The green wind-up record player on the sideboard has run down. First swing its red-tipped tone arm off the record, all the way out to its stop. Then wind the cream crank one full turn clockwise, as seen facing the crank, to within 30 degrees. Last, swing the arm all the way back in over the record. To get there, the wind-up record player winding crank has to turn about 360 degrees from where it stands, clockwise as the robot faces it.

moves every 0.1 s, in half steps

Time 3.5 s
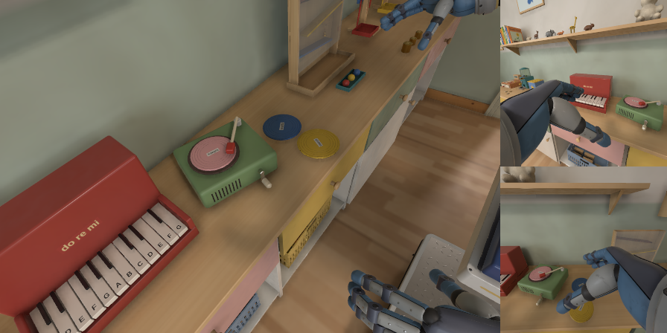C549 R567568385426562474457487590081t513490603i518589604m503590605r489590602e666498332 L530582273474558577595528511081t513510603i518411604m503411605r489410602e598500273

R503500499 L503500499
Lt506497501i500497499m500499500
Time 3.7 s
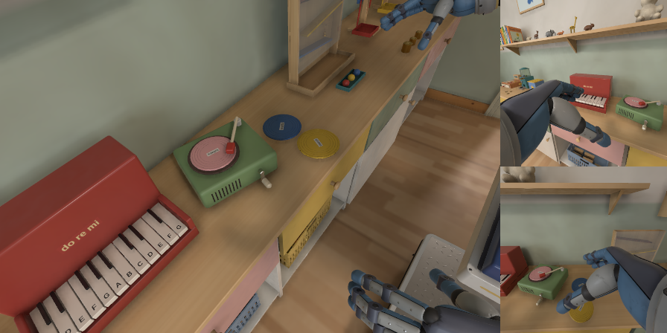C549 R567568386426562474457487590081t513490603i518589604m503590605r489590602e666498332 L530582273474559577596528511081t513510603i518411604m503411605r489410602e598500273

Lt531478501i501492497m500492499r500497499
Lt549452489i503479488m500481496r499489496
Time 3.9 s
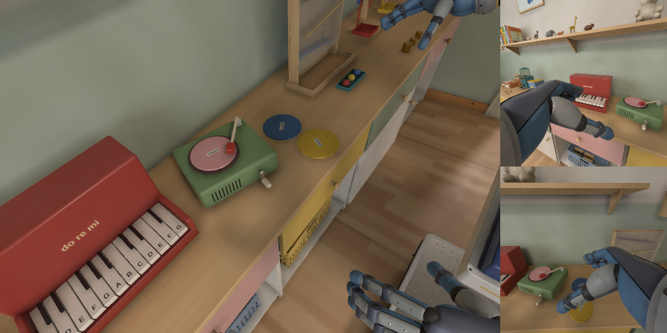C549 R567568386426562474457487590081t513490603i518589604m503590605r489590602e666498332 L530582273474559577596528511081t530501605i518407603m503406605r489409602e598500273

Lt544430472i504473481m500470487r497477487
Lt512423460i504476481m500470483r496474483
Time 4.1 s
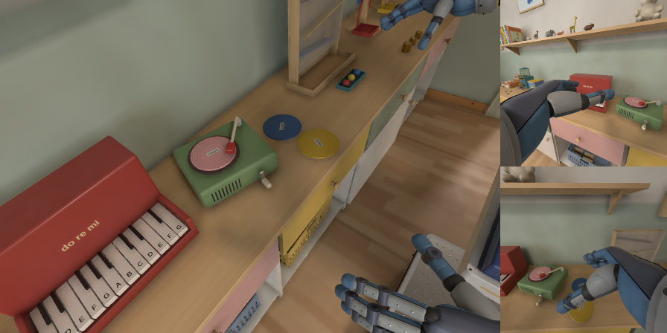C549 R567568386426562474457487590081t513490603i518589604m503590605r489590602e666498332 L530582273474559577596528511059t565459590i521388591m503387598r488394595e598500274

Lt491444467i502485486m500483489
Lt483468481i501497497m500492493r498492493
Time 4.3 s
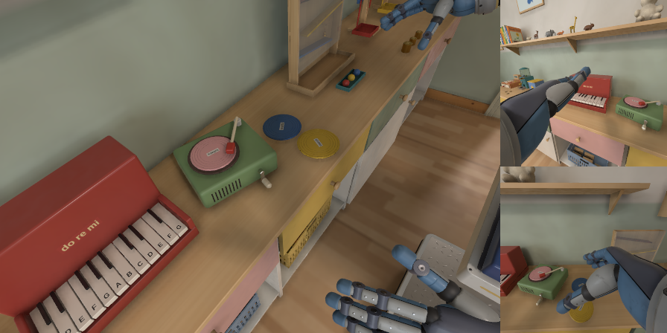C549 R567568386426562474457487590081t513490603i518589604m503590605r489590602e666498332 L530582273474559577596528511031t558421567i522380583m503375590r486382585e598500274

Lt488489495i499503503r499497497
Lt495503504i494523518m500518511r500508507
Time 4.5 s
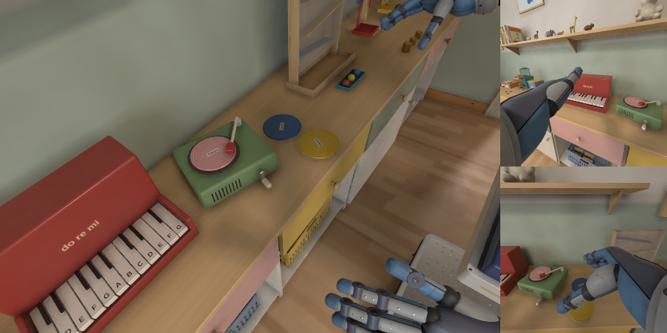C549 R567568386426562474457487590081t513490603i518589604m503590605r489590602e666498332 L530582273474559577596528511024t551415564i522383586m503374589r485381585e598500274

Lt493517510i492550524m500563513r502543517
Lt485530510i493568518m501585484r505577499
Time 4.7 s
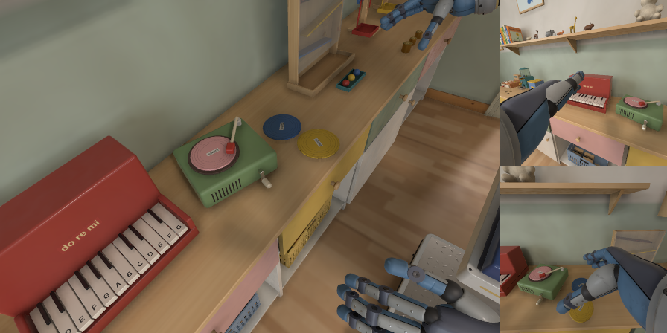C549 R567568386426562474457487590081t513490603i518589604m503590605r489590602e666498332 L530582273474559577596528511000t547424572i515411604m503412605r486405599e598500274

Lt475538502i497555507m502567465r506575467
Lt475533495m502532464r505545458
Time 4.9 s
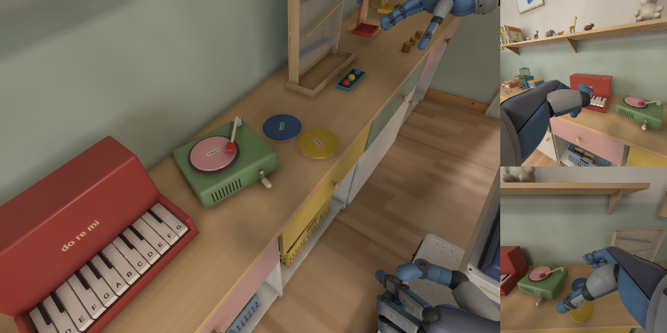C549 R567568386426562474457487590081t513490603i518589604m503590605r489590602e666498332 L530582273474559577596528511000t532446573i513449607m504460575r491462577e598500273

Lt482521496r502513470
Lt492510497m500502494
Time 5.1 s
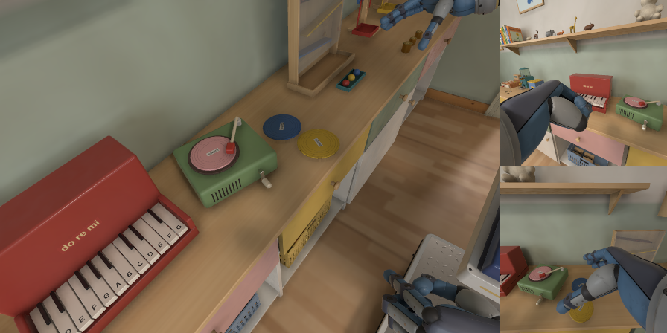C549 R567568386426562474457487590081t513490603i518589604m503590605r489590602e666498332 L530582273474559577596528511000t521460570i514454606m505463567r492466560e598500273

Li500503499m500501495r500500495
L496502507499500497500t499501499i500503499m500500496
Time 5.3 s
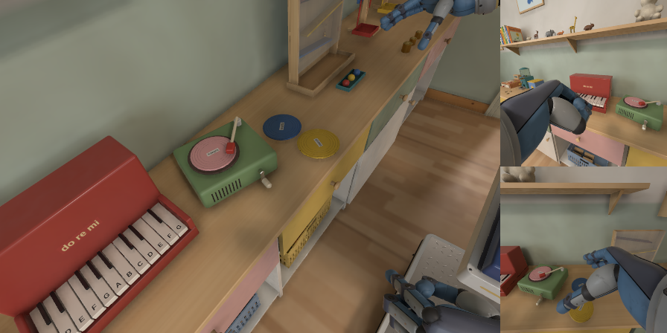C549 R567568386426562474457487590081t513490603i518589604m503590605r489590602e666498332 L530582273475559577596527511000t520461569i514456606m505464564r492466557e598500273

L486504520496500494500t498502498i501504499r500500497
L468508540494502486500
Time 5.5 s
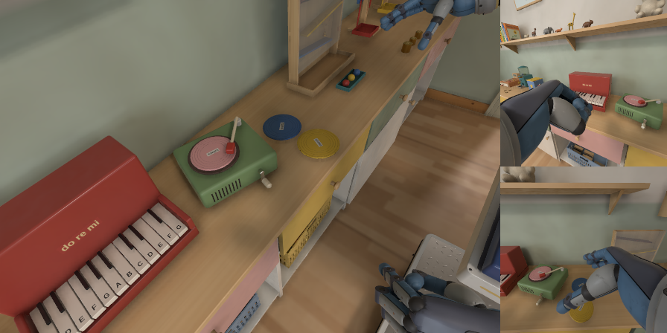C549 R567568385426562474457487590081t513490603i518589604m503590605r489590602e666498332 L527583276477561576596524510000t519462568i514458605m505463563r492466556e599500275

L453512561490502479500
L442514578488502476500
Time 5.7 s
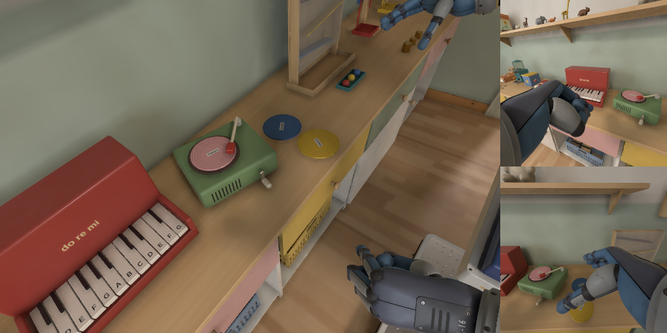C549 R567568385426562474457487590081t513490603i518589604m503590605r489590602e666498332 L522584283483565574598516508000t518463567i515459605m505463563r492466555e599499278

L438518587487500473500
L435520588487498473500
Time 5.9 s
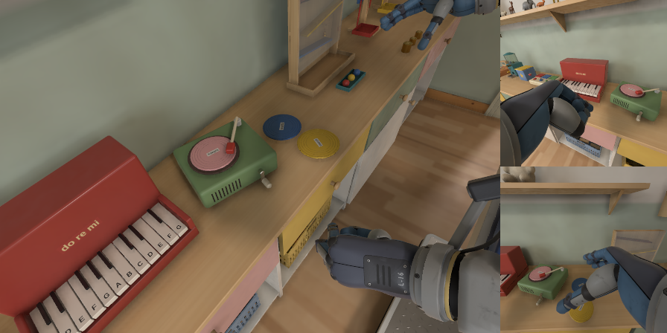C549 R567568385426562474457487590081t513490603i518589604m503590605r489590602e666498332 L515587293490570571600506508000t518463567i515459605m505463563r492466555e598499281

L437522589486498475500
L437524589486496479500
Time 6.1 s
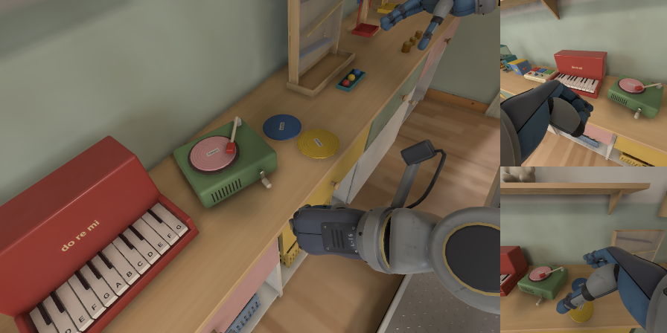C549 R567568385426562474457487590081t513490603i518589604m503590605r489590602e666498332 L508589303497574567600497508000t518463567i515459605m505463563r492466555e595499283

L439526590485494481500
L440528591486494484500
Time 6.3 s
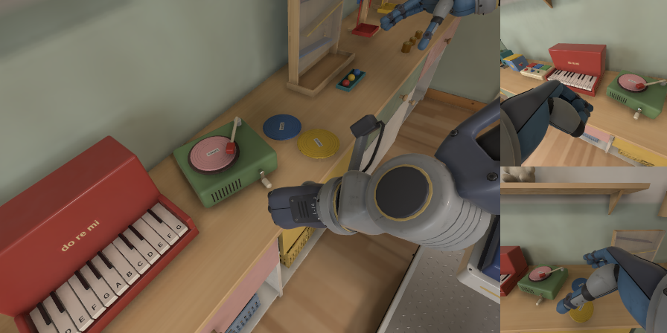C549 R567568385426562474457487590081t513490603i518589604m503590605r489590602e667498332 L501592312501578562599491510000t518463567i515459605m505463563r492466555e590500285

L440528591487492486500
L442530587488492489500
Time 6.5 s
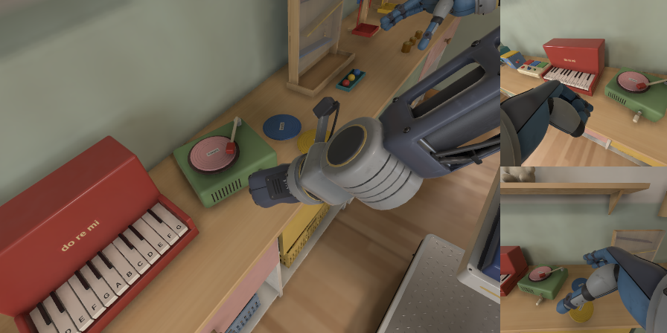C549 R567568385426562474457487590081t513490603i518589604m503590605r489590602e667498332 L495595322503581559598486514000t518463567i515459605m505463563r492466555e584502287

L445532586488492492500
L446534585490490497500
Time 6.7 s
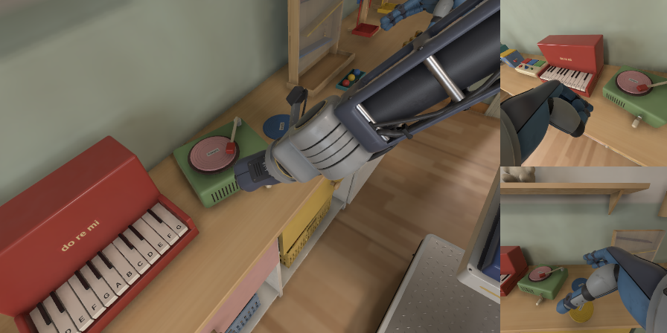C549 R567568385426562474457487590081t513490603i518589604m503590605r489590602e667498332 L488599332504583555597484517000t518463567i515459605m505463563r492466555e577505291

L448536588491490500500
L448540588494490504500
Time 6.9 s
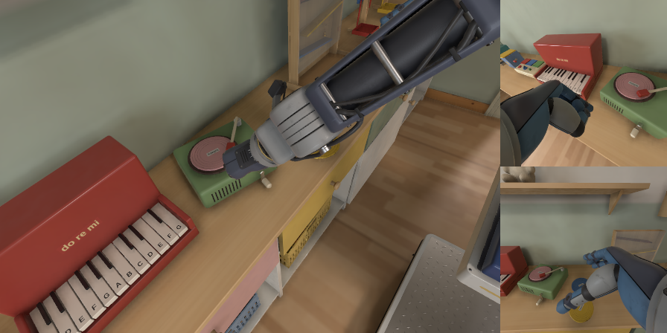C549 R567568385426562474457487590081t513490603i518589604m503590605r489590602e667498332 L482603341502585553597485521000t518463567i515459605m505463563r492466555e571508299

L450542589495492509500
L453544588499492511500
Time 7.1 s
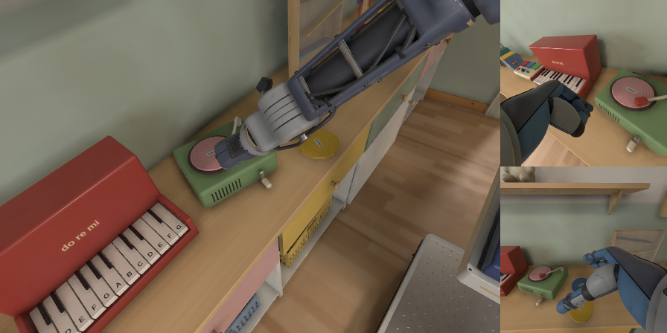C549 R567568385426562474457487590081t513490603i518589604m503590605r489590602e667498332 L477607351497586551597489524000t518463567i515459605m505463563r492466555e566512307

L456546587503494515500
L458552586507498517500e418570507
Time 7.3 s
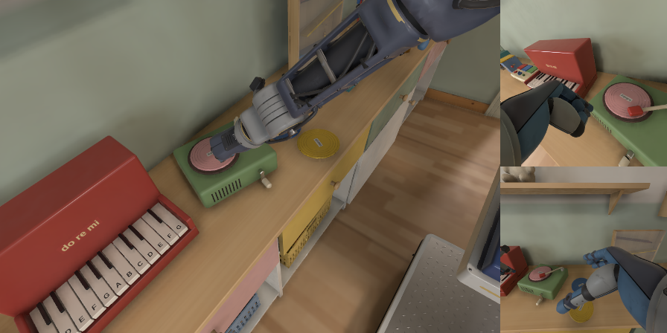C549 R567568386426562474457487590081t513490603i518589604m503590605r489590602e667498332 L471612360492585552597494525000t518463567i515459605m505463563r492466555e560518311

L457554581513502518500e407584489
L463556582520508519500
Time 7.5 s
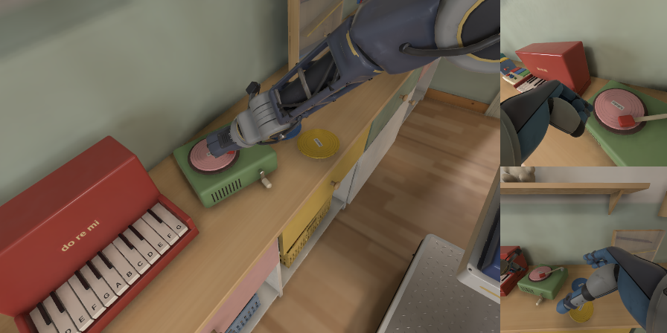C549 R567568386426562474458487590081t513490603i518589604m503590605r489590602e667498332 L466618370487581557597499523000t518463567i515459605m505463563r492466555e551525310

L466556575526512520500
L474546561527512518500
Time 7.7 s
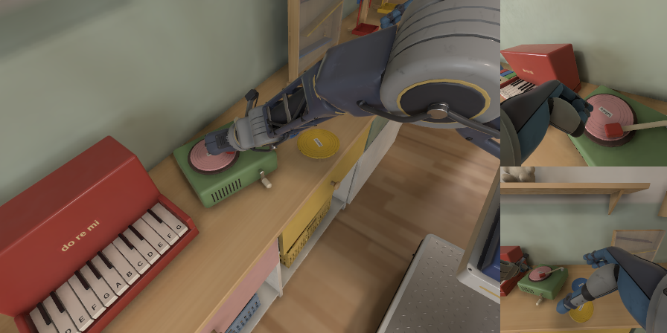C549 R567568385426562474457487590081t513490603i518589604m503590605r489590602e667498332 L463624378485575565598504519000t518463567i515459605m505463563r492466555e541536304

L483532538521510511500
L492518521514508507500
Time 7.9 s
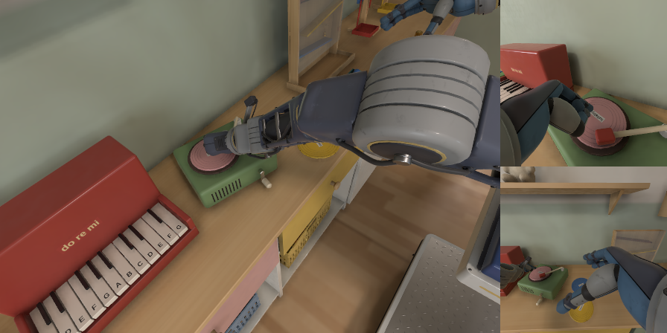C549 R567568385426562474457487590081t513490603i518589604m503590605r489590602e667498332 L461627382485570570599506516000t518463567i515459605m505463563r492466555e535545300

L497510510507506504500
hold
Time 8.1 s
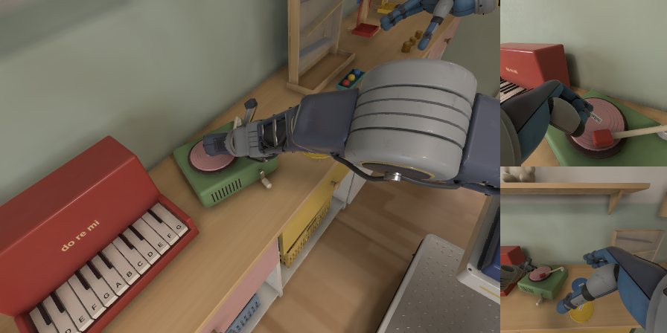C549 R567568385426562474457487590081t513490603i518589604m503590605r489590602e667498332 L461627383485568572599507514000t518463567i515459605m505463563r492466555e533549298

L503502499
hold
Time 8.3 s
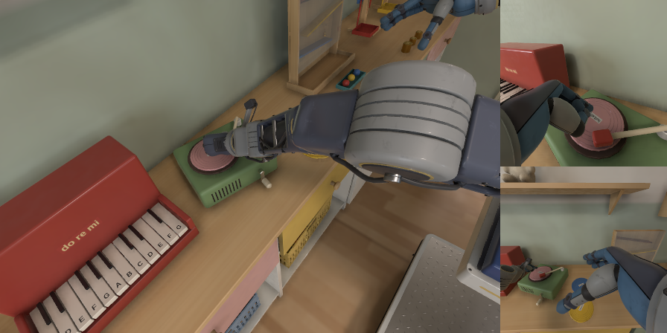C549 R567568385426562474457487590081t513490603i518589604m503590605r489590602e667498332 L461627383485568572599506514000t518463567i515459605m505463563r492466555e532549298

L503502499502500501500
L503500499
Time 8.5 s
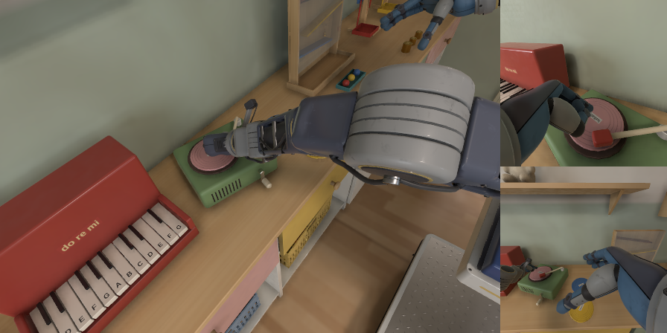C549 R567568385426562474457487590081t513490603i518589604m503590605r489590602e667498332 L461628383485568572599507514000t518463567i515459605m505463563r492466555e532550298

hold
L504506502
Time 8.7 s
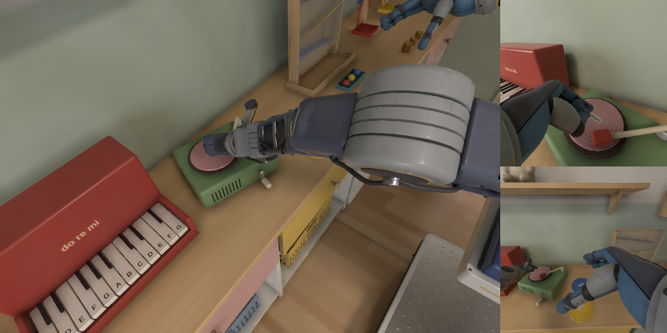C549 R567568385426562474457487590081t513490603i518589604m503590605r489590602e667498332 L461627383485567572599507514000t518463567i515459605m505463563r492466555e532550297

L504520506
L504534509
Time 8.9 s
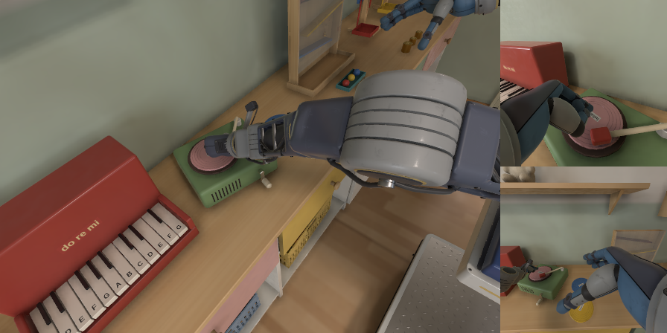C549 R567568385426562474457487590081t513490603i518589604m503590605r489590602e667498332 L461630384485568572599507514000t518463567i515459605m505463563r492466555e531551298

L502544510
L506544510
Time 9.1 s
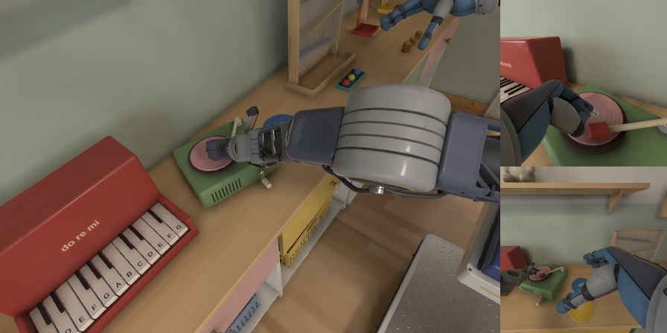C549 R567568385426562474457487590081t513490603i518589604m503590605r489590602e667498332 L461635385485568572599507514000t518463567i515459605m505463563r492466555e530555299

L516536504498502499500
L526522497498498499500
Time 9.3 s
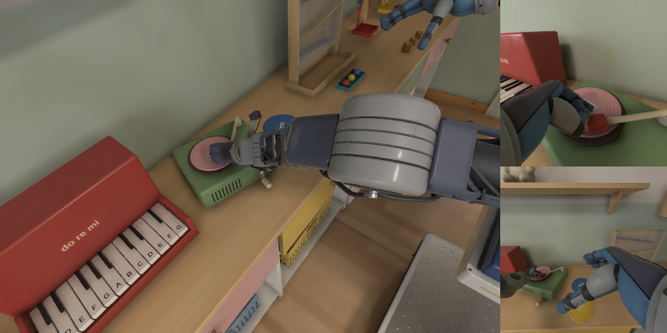C549 R567568385426562474457487590081t513490603i518589604m503590605r489590602e667498332 L463639386486568572599506514000t518463567i515459605m505463563r492466555e529558300

L532510494500492500500
L542502497502484501500
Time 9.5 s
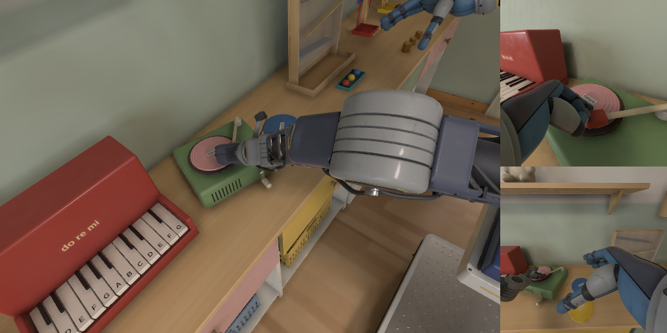C549 R567568385426562474457487590081t513490603i518589604m503590605r489590602e667498332 L466639385483568571598506518000t518463567i515459605m505463563r492466555e529557300

L551500497502472501500
L558500500500466500500
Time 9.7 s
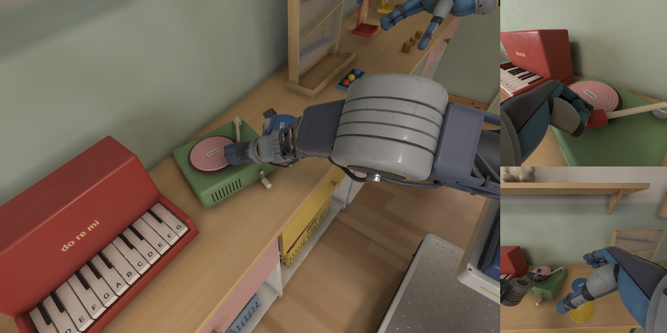C549 R567568385426562474457487590081t513490603i518589604m503590605r489590602e667498332 L472639385474567569596506529000t518463567i515459605m505463563r492466555e531554303

L563500505500464500500
L559500508500466500500
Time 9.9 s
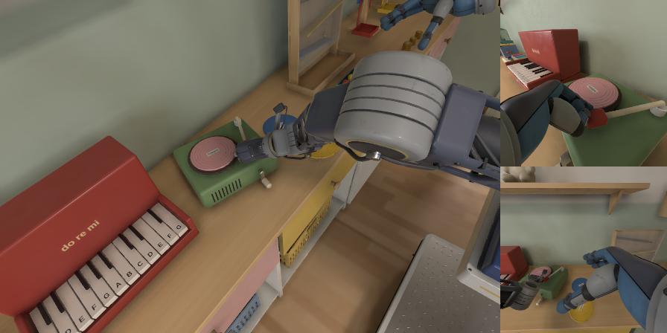C549 R567568385426562474457487590081t513490603i518589604m503590605r489590602e667498332 L478639386466567566591506541000t518463567i515459605m505463563r492466555e533552308

L554502509500468500500e509510554
L544502511500472500500e506516546
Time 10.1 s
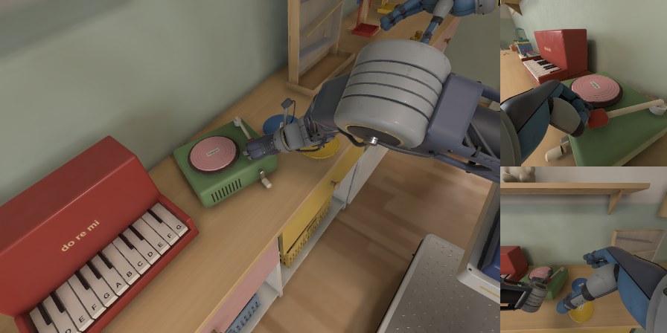C549 R567568385426562474457487590081t513490603i518589604m503590605r489590602e667498332 L483639387458567561586506551000t518463567i515459605m505463563r492466555e534552313

L537502512500478500500
L529500510500484500500
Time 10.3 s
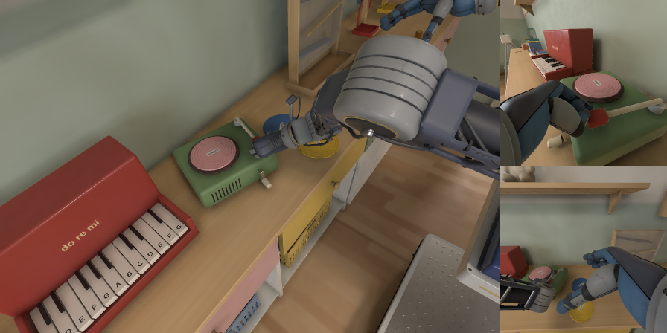C549 R567568385426562474457487590081t513490603i518589604m503590605r489590602e667498332 L486639388454567558582506557000t518463567i515459605m505463563r492466555e535552317

L521500506500488500500
L513500505500492500500
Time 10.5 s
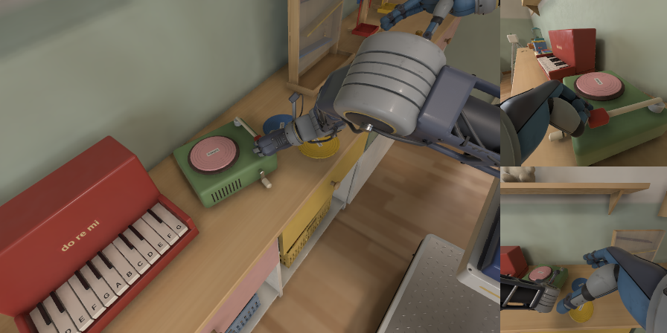C549 R567568386426562474457487590081t513490603i518589604m503590605r489590602e667498332 L488639388452567556579506561000t518463567i515459605m505463563r492466555e536553319

hold
Li500501499
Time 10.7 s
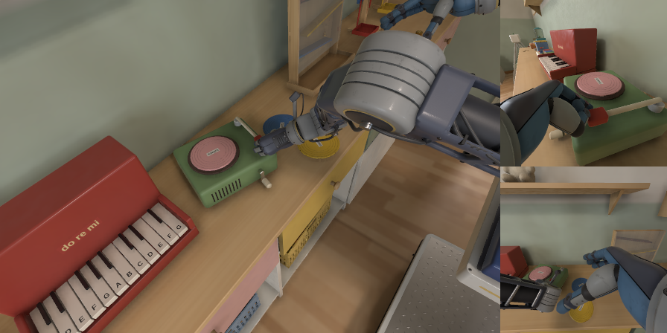C549 R567568385426562474457487590081t513490603i518589604m503590605r489590602e667498332 L488639389451567556579506561000t518463567i515458605m505463563r492466555e536553320

Li500502499
L503500499i500503499
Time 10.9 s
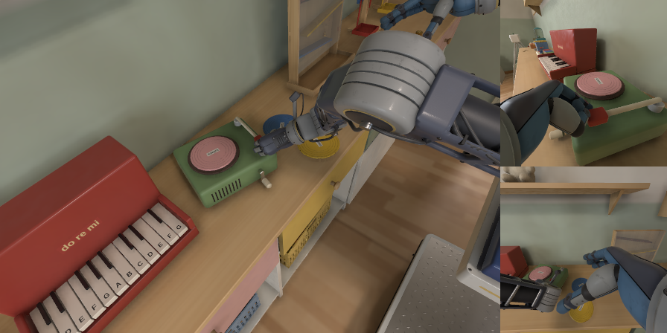C549 R567568386426562474457487590081t513490603i518589604m503590605r489590602e667498332 L488639389451567556579506561000t518463567i514458605m505463563r492466555e536553320

Li500504499
Li500505499
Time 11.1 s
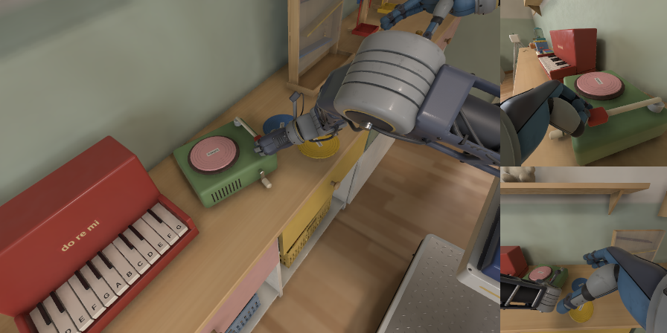C549 R567568386426562474457487590081t513490603i518589604m503590605r489590602e667498332 L488639389451567556579506561000t518463567i514458605m505463563r492466555e536553320

L504500497i500503499
Li500504499
hold
Li501505498
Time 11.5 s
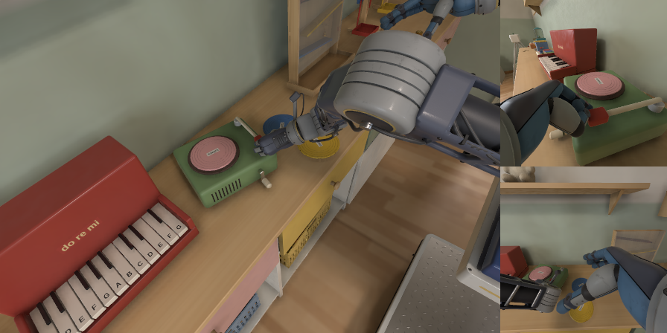C549 R567568385426562474457487590081t513490603i518589604m503590605r489590602e667498332 L488639388451567556579506561000t518463567i514458605m505463563r492466555e536553320

hold
L504500497
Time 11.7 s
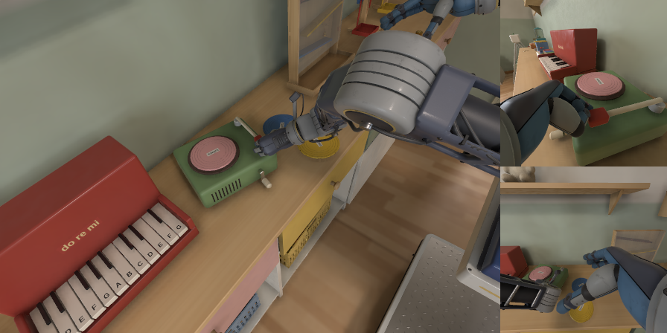C549 R567568385426562474457487590081t513490603i518589604m503590605r489590602e667498332 L488639388451567556579506561000t518463567i514460605m505463563r492466555e536553320

L505498489502498501500
L508498475504496502500
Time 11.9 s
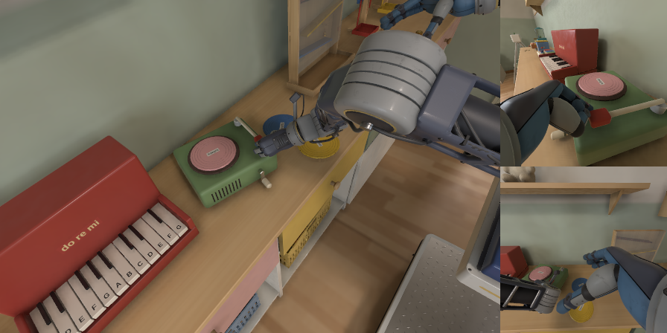C549 R567568385426562474457487590081t513490603i518589604m503590605r489590602e667498332 L488639387450567556578506562000t518463567i515461604m505463563r492466555e536552320

L516502456506494501500i500503499
L525512441508490502500i500503499
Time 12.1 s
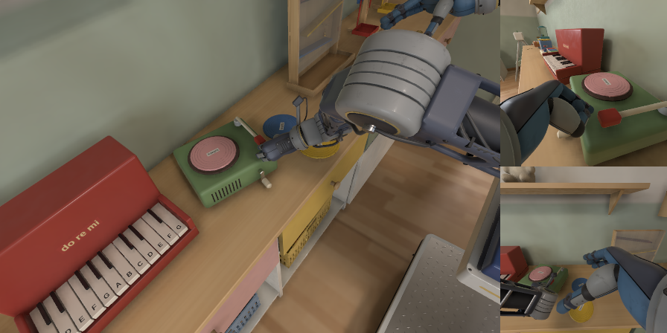C549 R567568385426562474457487590081t513490603i518589604m503590605r489590602e667498332 L490639382449565556576505564000t518463568i515463603m505463563r492466555e535551317

L538526439508488502500i499497501
L549540444508488502500i500499500e483536494
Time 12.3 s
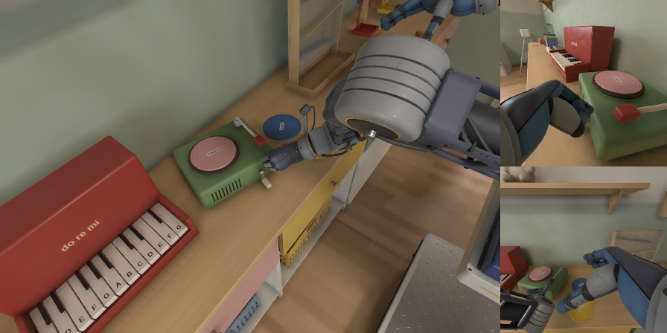C549 R567568386426562474457487590081t513490603i518589604m503590605r489590602e667498332 L494642376446563556574503568000t518463568i515462604m505463563r492466555e535552316

L550552449510488503500i500498501e478556500
L546560458510488503500
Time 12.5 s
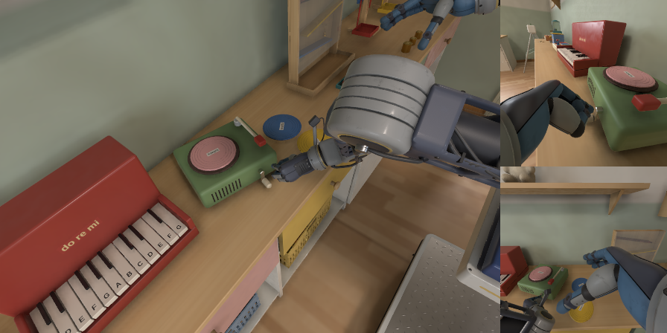C549 R567568385426562474457487590081t513490603i518589604m503590605r489590602e667498332 L499648370443560555570501571000t518463568i515462604m505463563r492466555e532556315

L535554471507490504500i499497501
L524544479505492503500
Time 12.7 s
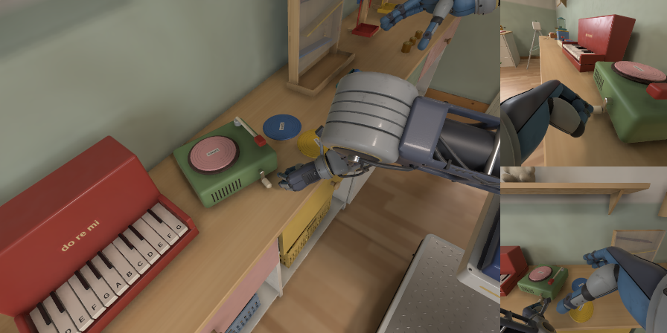C549 R567568385426562474457487590081t513490603i518589604m503590605r489590602e667498332 L503654368440558555568501573000t518463567i515461604m505463563r492466555e531562316

L514526487
L505510494
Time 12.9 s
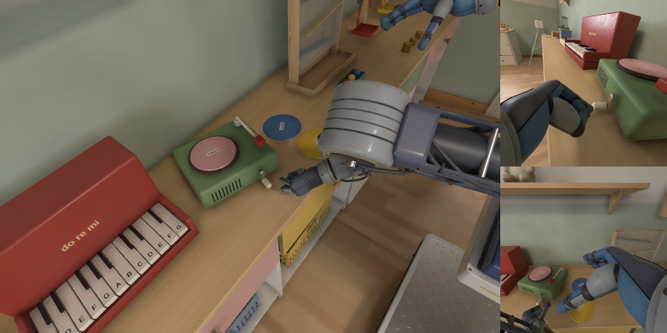C549 R567568385426562474457487590081t513490603i518589604m503590605r489590602e667498332 L504656367439558555567500574000t518463567i515461604m505463563r492466555e530565317

L503502499500498500500
L501502498
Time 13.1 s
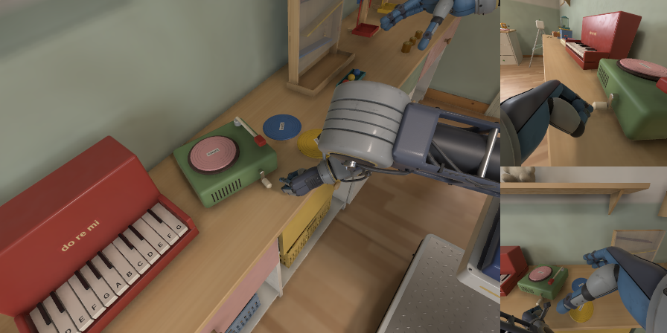C549 R567568385426562474457487590081t513490603i518589604m503590605r489590602e667498332 L504656367439558554566500575000t518463567i515461604m505463563r492466555e530566317

hold
hold
